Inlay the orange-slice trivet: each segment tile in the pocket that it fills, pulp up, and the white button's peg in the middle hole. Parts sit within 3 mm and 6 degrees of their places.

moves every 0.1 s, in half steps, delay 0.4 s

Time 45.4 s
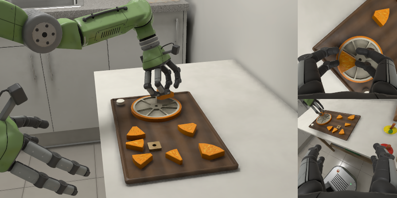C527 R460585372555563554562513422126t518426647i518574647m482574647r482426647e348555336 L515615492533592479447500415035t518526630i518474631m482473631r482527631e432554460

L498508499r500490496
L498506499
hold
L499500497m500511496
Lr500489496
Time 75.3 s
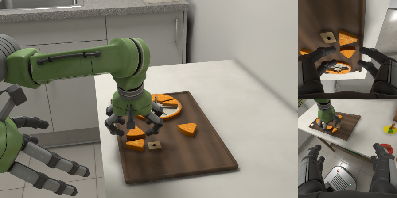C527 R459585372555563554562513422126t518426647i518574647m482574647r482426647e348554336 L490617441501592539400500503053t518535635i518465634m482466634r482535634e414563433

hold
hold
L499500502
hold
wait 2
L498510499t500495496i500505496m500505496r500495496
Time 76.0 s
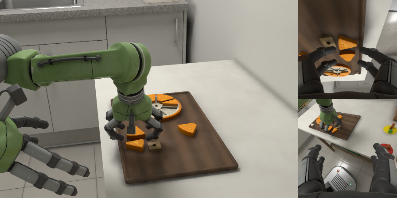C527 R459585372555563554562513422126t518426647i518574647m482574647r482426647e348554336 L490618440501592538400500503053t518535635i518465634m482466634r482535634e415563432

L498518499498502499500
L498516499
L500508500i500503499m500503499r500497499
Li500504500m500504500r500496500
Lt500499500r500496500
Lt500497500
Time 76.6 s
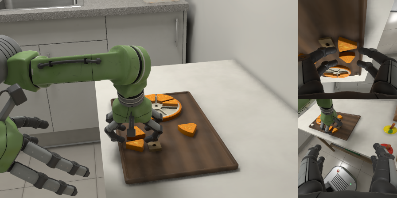C527 R459585372555563554562513422126t518426647i518574647m482574647r482426647e348554336 L490620440501593538400500503046t518531632i518469631m482469631r482531632e414563432

Lt500496499i500502499m500502499r500498499
Lt500493498i500508497m500507497r500493497
Lt500489496i500514494m500513494r500487494
Li500516493m500512495r500488495
L497492501t500491496i500513494m500505498r500495498
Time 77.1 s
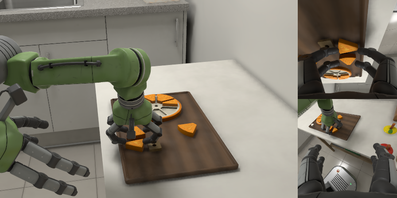C527 R459585372555563554562513422126t518426647i518574647m482574647r482426647e348554336 L490621440501593537400500504040t518529631i518473631m482474631r482526631e414564432

L499484502501502498500t500494497i500509496m500497502r500503502
L500476504501510498500t500495498i500507498m500493504r500507504
L503472508500520500500t500497498i500505498m500492503r500508503
L506476513500530500500i500504499m500494502r500506502
L508480518500536500500t500498499i500503499m500495501r500505501
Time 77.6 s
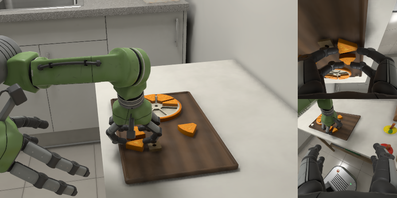C527 R459585372555563554562513422126t518426647i518574647m482574647r482426647e348554336 L490621440501593537400500504039t518528631i518472631m482486625r482514625e414563432

L508484523502540501500t500499499i500502499
L509486527502540501500m500497501r500503501
L508486524500538500500t500499500i500501499
L508486524500538500500
L508488523500540500500i500502499
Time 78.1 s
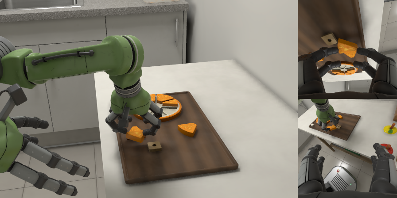C527 R459585372555563554562513422126t518426647i518574647m482574647r482426647e348554336 L492615443509593536403501524039t518528631i518472631m482477629r482523629e411564434

L508490523500540500500t500497499i500505498m500502499r500498499
L507490522501538498500t500496499i500506498m500504499r500496499
L507490522501538498500t500495498i500507497m500505498r500495498
L508492523502538501500
L508492523502538501500t500496498i500506498r500499499
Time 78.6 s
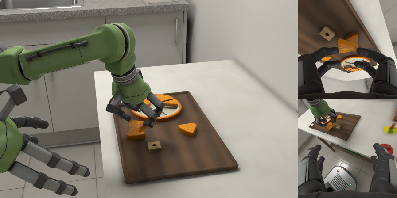C527 R459585372555563554562513422126t518426647i518574647m482574647r482426647e348554336 L495611450523593530420500560039t518528631i518472630m482474630r482526630e405565435

L507492522500540500500i500505499m500499501r500501501
L505494521500540500500t500497499i500504499m500497501r500503501
L505496521500538500500t500498499i500503499m500496501r500503501
L507496522500538500500t500499499i500502499m500497501r500503501
L507496522500540500500m500497501r500503501
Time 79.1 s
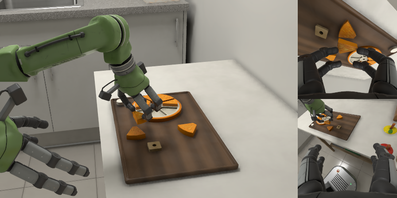C527 R459585372555563554562513422126t518426647i518574647m482574647r482426647e348554336 L497609455532593520446500584039t518528631i518472630m482479628r482521628e402566436

L505496521500540500500
L503498520502538501500t500499500
L503500520502538501500t500498500i500504499m500501500r500499500
L503500520500538500500t500497499i500506498m500503499r500497499
L503500520500538500500t500496498i500508497m500505498r500495498
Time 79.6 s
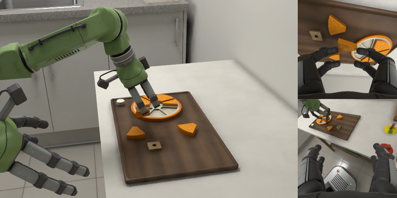C527 R459585372555563554562513422126t518426647i518574647m482574647r482426647e348554336 L499608461537593507480500598039t518528630i518472631m482475630r482525630e404566437

L503500520500538500500t500495498
L503502520500540500500t500494498m500504499r500496499
L502504522500540500500t500495498i500507498m500501500r500499500
L502504522500538500500t500496499i500506499m500499501r500501501
L500506522500538500500i500505499m500497502r500503502
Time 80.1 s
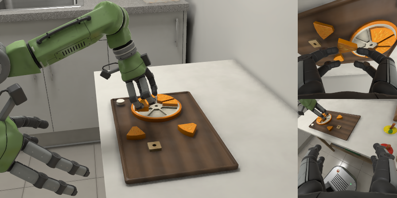C527 R459585372555563554562513422126t518426647i518574647m482574647r482426647e348554336 L500608466537593494515500599039t518528631i518472631m482477629r482523629e409566440

L501506520502538501500t500497499i500504499
L499508519502538501500t500498499m500497501r500503501
L499510519500538500500i500503499
L499514514500532500500
L499518508500526500500m500499500r500501500
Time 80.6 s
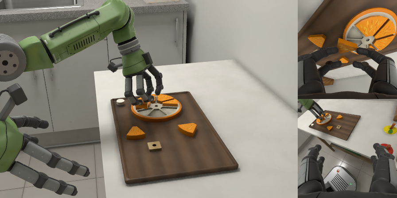C527 R459585372555563554562513422126t518426647i518574647m482574647r482426647e348554336 L501610471533593482546500589039t518527631i518472631m482478629r482522629e414565444

L499512502500516500500i500502499r500501500
L498502499
Lm500499500
Li500503499
Li500505499m500501500r500499500
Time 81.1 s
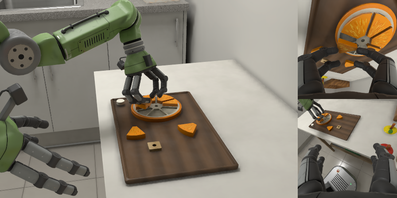C527 R460585372555563554562513422126t518426647i518574647m482574647r482426647e348554336 L501614475525593473573500569039t518528631i518472631m482475630r482525630e421564450

Lt500497499i500506498m500502499r500498499
L500504500500498500500i500507497m500503499r500497499
L500512500501496498500i500506498
L500516500i500505498m500501500r500499500
L498514499t500497499i500504499m500499501r500501501
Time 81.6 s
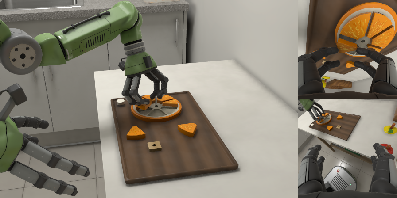C527 R459585372555563554562513422126t518426647i518574647m482574647r482426647e348554336 L501614475525593472573500568039t518527631i518472631m482475630r482525630e421564450

L498512499
L500510500t500498499i500503499m500498501r500502501
L500508500
L498506499i500503499
L498504499m500499500r500501500
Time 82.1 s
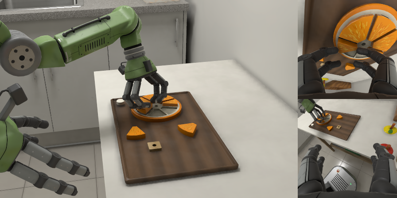C527 R459585372555563554562513422126t518426647i518574647m482574647r482426647e348554336 L501617475526593473572500569039t518527631i518472631m482477630r482523630e420565449

hold
Li500502499r500501500
hold
Li500503499
Lt500499500i500501500
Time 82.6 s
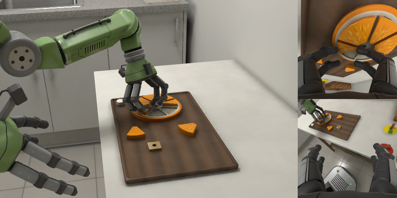C527 R459585372555563554562513422126t518426647i518574647m482574647r482426647e348554336 L501619475526593473572499569039t518528631i518472631m482475630r482525630e420565449

L498496499t500500501i500500501
L498494499t500501500i500499500m500499500r500501500
Lt500502500i500498500m500498500r500502500
L501494498t500505499i500495501m500494500r500506500
L501488498t500507503i500493504m500491504r500509504
L507474494498500499500i500495503
L517460485t500503503i500497502
L533460470498502499500
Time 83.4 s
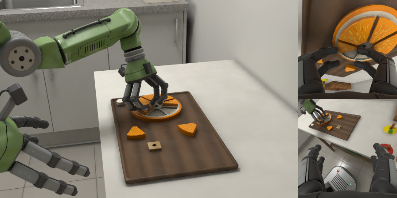C527 R459585372555563554562513422126t518426647i518574647m482574647r482426647e348554336 L501619475526593473572499569041t518528631i518471631m482474630r482526630e420565449

L553472452496502499500
L568486441497502497500
L575496433497502497500
L575504433495504496500
L572512436
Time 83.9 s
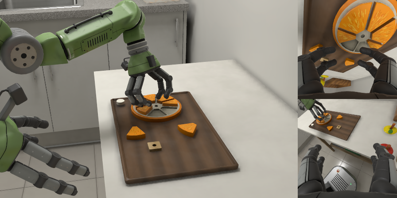C527 R459585372555563554562513422126t518426647i518574647m482574647r482426647e348554336 L506611471527592472573500569054t518535635i518465634m482465634r482535634e425562450

L560524446497502497500
L541538460497502497500
L521536478
L507518492499500497500
hold
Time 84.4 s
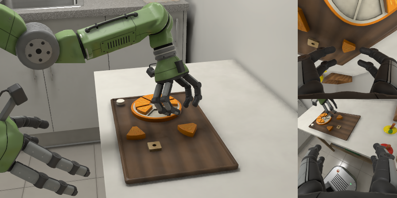C527 R460585372555563554562513422126t518426647i518574647m482574647r482426647e348554336 L524612455527591468574501567054t518535635i518465634m482465634r482535634e435560449

hold
hold
L496508499501500498500t500494496i500505496m500505496r500495496
L496516500
L496514500503502499500i500505497r500495497
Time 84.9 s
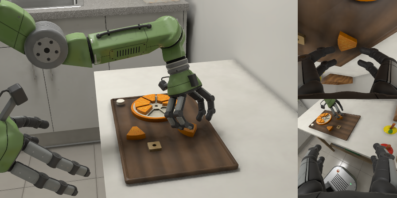C527 R460585372555563554562513422126t518426647i518574647m482574647r482426647e348554336 L531618450528590467575501566054t518535635i518465634m482465634r482535634e439560448

L498506499i500504499m500503499r500496499
L498502499500500500500i500504500m500504500r500496500
Lm500504500
L498498499t500497500
Lt500495499i500504499m500503499r500496499
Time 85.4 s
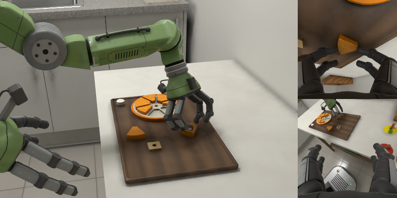C527 R460585372555563554562513422126t518426647i518574647m482574647r482426647e348554336 L530621450529590467575500566044t518529631i518470631m482470631r482530631e438560448

Lt500494498i500505498m500504498r500495498
Lt500494498i500507497m500505498r500494497
Lt500493498i500509497m500505498r500495498
Lt500493498m500504499r500496499
L498494499m500502500r500498500
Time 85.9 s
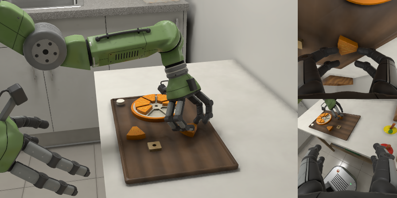C527 R460585372555563554562513422126t518426647i518574647m482574647r482426647e348554336 L530621450529590467575500566039t518528631i518473631m482475630r482525630e439560448

L498488499t500495498i500507498m500499501r500501501
L497474503500494500500t500496498i500505498m500496501r500503501
L490458509500484500500t500497498i500504498m500496501r500504501
L483454517500476500500
L477460527501468498500t500498499i500504499m500497501r500503501
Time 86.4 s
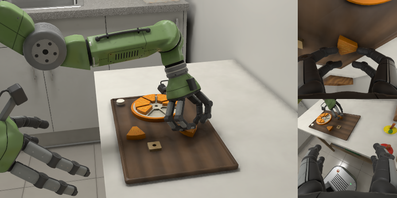C527 R460585372555563554562513422126t518426647i518574647m482574647r482426647e348554336 L530620450529590467575500566039t518527631i518472631m482480628r482519628e438560448

L469470535500464500500i500503499e461516496
L465478540500462500500r500502501e461516496
L465484540500462500500e459512495
L464488542500462500500i500502499m500499500r500502500e462508494
L464492542500462500500e462510494
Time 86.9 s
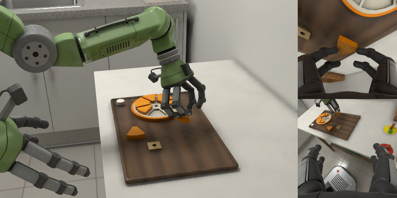C527 R459585372555563554562513422126t518426647i518574647m482574647r482426647e348554336 L527611455535590474560499580039t518527631i518472631m482476630r482523629e433561447

L463498541500462500500i500503499r500501500e464512493
L463502539500462500500t500497499i500506498m500502499r500498499
L466508538500464500500t500496499i500508497m500504499r500495499
L472516532500466500500t500495498i500510496m500505498r500494498
L478528524500470500500i500509497m500504499r500496499
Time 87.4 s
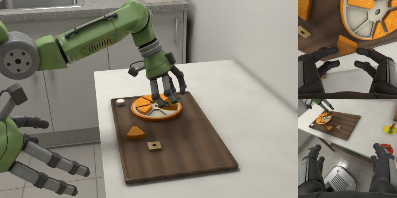C527 R460585372555563554562513422126t518426647i518574647m482574647r482426647e348554336 L518608466542590488529499596039t518527631i518472631m482474630r482526630e422565445

L486526514500480500500t500495498i500507498m500501500r500499500
L494514504502490501500t500496498i500505498m500498501r500502501
Lt500497499i500504499m500497501r500503501
Lm500497501r500503501
Lt500498499i500503499m500497501r500503501
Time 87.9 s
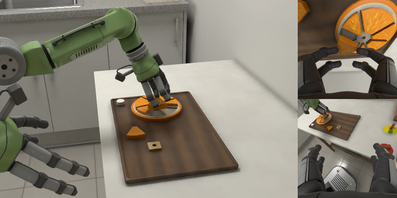C527 R459585372555563554562513422126t518426647i518574647m482574647r482426647e348554336 L510612475544590500499500600039t518527631i518472631m482479628r482520628e414567442

hold
L498500499
L500508500i500502499m500499500r500502500
L499514502497498501500
L500516500m500499500
L500514500i500505499m500501500r500498500
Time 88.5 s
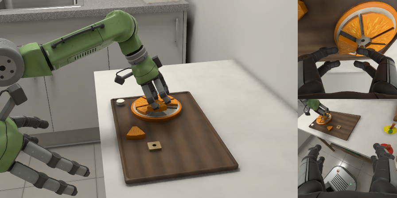C527 R459585372555563554562513422126t518426647i518574647m482574647r482426647e348554336 L510613475544590502496499600039t518527631i518472631m482475630r482524630e413568442

L498512499t500496499i500508497m500504499r500495499
L498510499t500495498i500510496m500506498r500494498
L498508499
L500504500i500507498m500501500r500499500
Lt500496499i500506498m500498501r500502501
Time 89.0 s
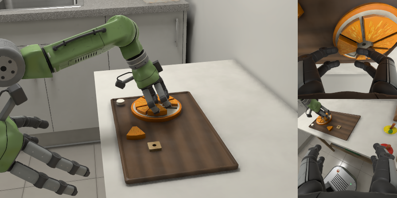C527 R459585372555563554562513422126t518426647i518574647m482574647r482426647e348554336 L510618476543590502495500600039t518527631i518472631m482475630r482524630e413568442

Lt500497499i500505499m500497501r500503501
Li500504499m500496501r500503501
Lt500498499i500503499r500503501
Li500502499
L498498499t500499500i500501500m500501500r500499500
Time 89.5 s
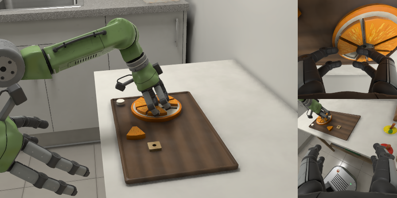C527 R459585372555563554562513422126t518426647i518574647m482574647r482426647e348554336 L510619476544590502495500600039t518527631i518472631m482478629r482521629e413568442

L498494499t500501500i500499500r500499499
Lt500502500m500500499r500500499
Lt500503500i500498500m500499500r500502500
L498492499t500506500i500493504m500492501r500508501
L497482497t500506503i500493506m500490505r500510505
L491466484500498500500i500496503r500509505
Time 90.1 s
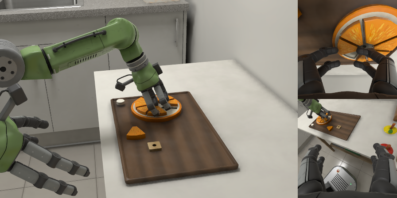C527 R459585372555563554562513422126t518426647i518574647m482574647r482426647e348554336 L510619476543590502495500600039t518527631i518472631m482476630r482524630e413568442

L481456467501496503500
L468464445501496503500
L456484425499494504500
L450504414499494504500
L451518417500494504500
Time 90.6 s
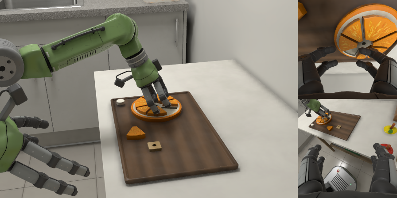C527 R460585372555563554562513422126t518426647i518574647m482574647r482426647e348554336 L509615475543590502495500600054t518535634i518465636m482467633r482533633e412568442

L463536436500496504500
L475548458499498504500
L486536480
hold
hold
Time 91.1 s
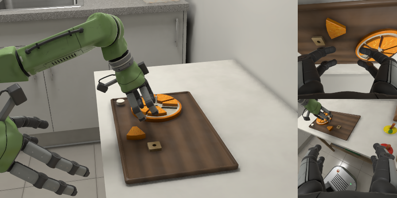C527 R459585372555563554562513422126t518426647i518574647m482574647r482426647e348554336 L498612456541591505489499599053t518535634i518466635m482466634r482534635e399568435

hold
L500508500t500494496i500504496m500505496r500496496
L499516502
L499514502i500504497m500504497r500496497
L502506501i500503499m500504499r500497499
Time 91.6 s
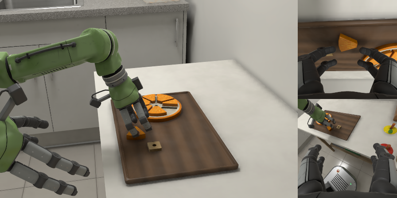C527 R459585372555563554562513422126t518426647i518574647m482574647r482426647e348554336 L495618450539592505488500599053t518535634i518466635m482466634r482534635e395568435

Li500505499m500504500r500495499
L500500500
Lt500498500i500501500m500501500r500499500
Lt500494499i500504498m500504498r500496498
Lt500490497i500511496m500510496r500490496
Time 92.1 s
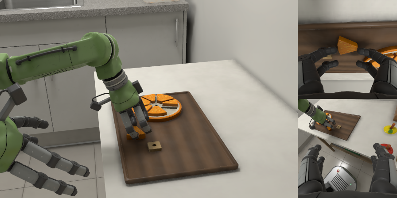C527 R459585372555563554562513422126t518426647i518574647m482574647r482426647e348554336 L495621450539592505488500599043t518529630i518470631m482471630r482530631e395569435

Lt500487495i500518492m500516493r500484493
Lt500489496i500517493m500511496r500489496
L500492500i500515494m500504499r500497499
L500482500498498499500t501492497i500511496m500496503r500505503
L505466508498490499500t501493497i500508497m500493504r500507504
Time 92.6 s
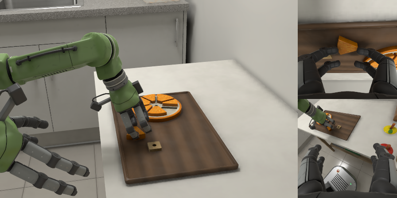C527 R459585372555563554562513422126t518426647i518574647m482574647r482426647e348554336 L495621450539592505488500599039t518528631i518472631m482477629r482523629e395569435

L512456520500480500500t501495497i500507498m500492503r500507503
L521458534500470500500t500496498i500505498m500494502r500506502
L530468544499466502500i500505499m500495502r500505502
L538474551500464500500t500497499i500504499m500496501
L538480556502464501500i500503499m500497501r500503501
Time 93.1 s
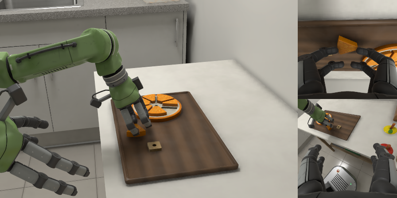C527 R459585372555563554562513422126t518426647i518574647m482574647r482426647e348554336 L496617451539592505485501599039t518527632i518472631m482484627r482517627e396568435

L538484558502464501500t500498499
L537490555500464500500r500502500
L535496554500462500500m500499500
L535500554500462500500i500503499
L534504552500464500500m500499500
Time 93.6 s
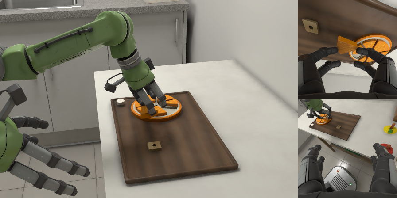C527 R459585372555563554562513422126t518426647i518574647m482574647r482426647e348554336 L504609463535592517456500590039t519527631i518471631m482476630r482524630e408566437

L531510546502466501500i500504499r500499500
L522520537503470499500t500497499i500506498m500502499r500498499
L512528524501474498500t500496499i500507498m500503499r500497499
L505520510i500507497r500497499
L499506502500496500500i501506498
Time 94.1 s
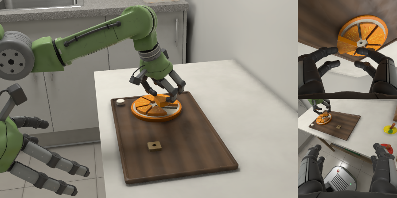C527 R459585372555563554562513422126t518426647i518574647m482574647r482426647e348554336 L513609478527592527429500570039t519527631i518471631m482475630r482526630e423563442

Lr500500501
Lt500497499i501504499m500499501r500501501
Li501504499m500498501r500502501
Li501503499r500502500
L499502497503502499500t500498499i501503499m500498500r500502500
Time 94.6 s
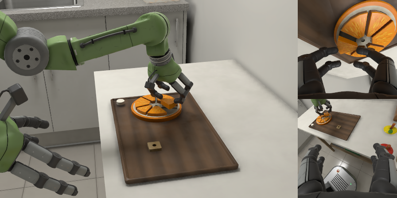C527 R460585372555563554562513422126t518426647i518574647m482574647r482426647e348554336 L517614485522592532417500556039t519527631i518472631m482477629r482523629e429562444

L499508497503504499500i501503499r500502500
L499514497503504499500
L498514499
L498512499
L498508499i501504499m500501500r500499500
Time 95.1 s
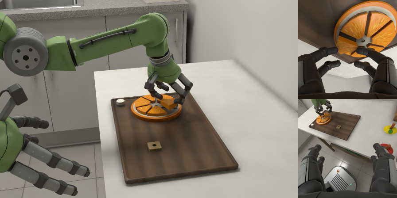C527 R460585372555563554562513422126t518426647i518574647m482574647r482426647e348554336 L517615484522592532418500557039t519527631i518471631m482476630r482525630e429562444

L498508499t500497499
L498506499i501505498r500498500
L498504499i501505498m500501500
Li501505498
Li501504499
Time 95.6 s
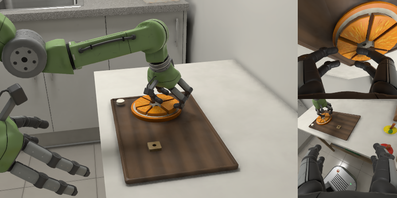C527 R460585372555563554562513422126t518426647i518574647m482574647r482426647e348554336 L517618484523592533419500558039t519527631i518472631m482475630r482526630e428563443

Li501504499r500501500
Li501503499m500499500
L498498499t500499499i500502499
L498494499t500501500i500501500m500501500r500499500
Li500499500m500499500r500501500
L500494500t500502500i500498500m500498500
L500494500t500504500i500495501m500493500r500506500
L498488499t500507503i500493505m500490505r500509505
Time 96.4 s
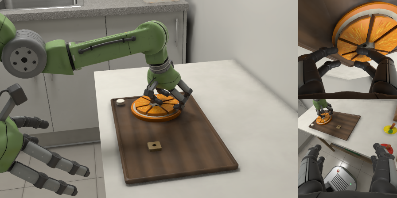C527 R459585372555563554562513422126t518426647i518574647m482574647r482426647e348554336 L517619484523592533419500558039t519527631i518471631m482476630r482525630e428563443

L490476503500502500500i500495503r500508504
L477460508500508500500t500503502
L457458518500512500500m500498501r500502501
L432472527500516500500
L413488535500516500500
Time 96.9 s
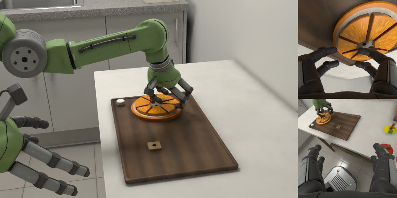C527 R460585372555563554562513422126t518426647i518574647m482574647r482426647e348554336 L516617484523592533419499558050t519533633i518466634m482468632r482531633e427563443

Re500498500 L403498540499518502500t500501501r500501500e428520487
L403506540499518502500
L408516537499518502500
L426528531500516500500
L446542522500512500500
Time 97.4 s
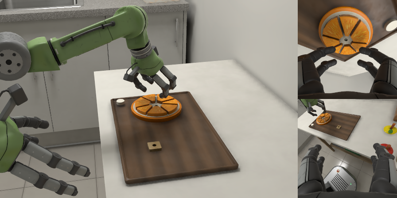C527 R460585372555563555562513422126t518426647i518574647m482574647r482426647e348554336 L503610490527592530426500567053t519534634i518465635m482465635r482534634e416565442

L468538511499508502500
L488518504
hold
L500500500502500501500
hold
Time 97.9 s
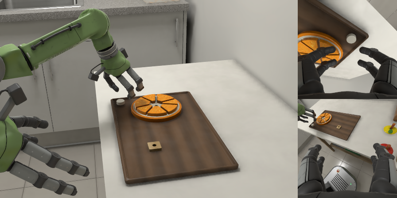C527 R459584372555563554562513422126t518426647i518574647m482574647r482426647e348554336 L481617499531592524437501578054t519535635i518465635m482465635r482535634e401568437

hold
L501504498t500494496i500506496m500505496r500494496
L501510498501500498500t500489496i500511496m500511496r500489496
L502512501t500489497i500512497m500511497r500488497
L500510500i500510499m500509499r500490499
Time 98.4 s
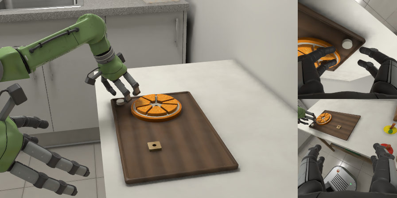C527 R459585372555563554562513422126t518426647i518574647m482574647r482426647e348554336 L480618499530592524438500579054t519535635i518465635m482465635r482535634e401568437

L500508500t500497499i500511499m500511499r500489499
Lt500494500i500505500m500506500r500495500
Lt500496500i500505500m500505500r500495500
Lm500503500
Lt500498500
